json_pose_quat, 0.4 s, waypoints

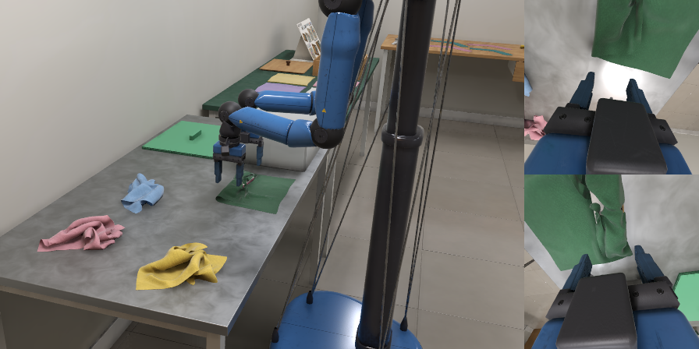R 408 -84 877, 0 0 -100, 100 0 0, 80. L 399 146 892, 1 0 -100, -100 1 -1, 60. Base. Camera -140 1739 1612, 24 -89 -38, -96 -27 4
{"right": {"position": [0.408, -0.084, 0.877], "rotation": [0.001, -0.708, -0.706, 0.002], "gripper": 0.080}, "left": {"position": [0.399, 0.146, 0.892], "rotation": [0.001, -0.704, 0.710, -0.003], "gripper": 0.060}, "base": [0.000, 0.000, 0.000]}

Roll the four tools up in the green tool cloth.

{"right": {"position": [0.392, -0.087, 0.876], "rotation": [0.001, -0.753, -0.658, 0.002], "gripper": 0.077}, "left": {"position": [0.382, 0.145, 0.891], "rotation": [0.002, -0.749, 0.662, -0.003], "gripper": 0.056}}
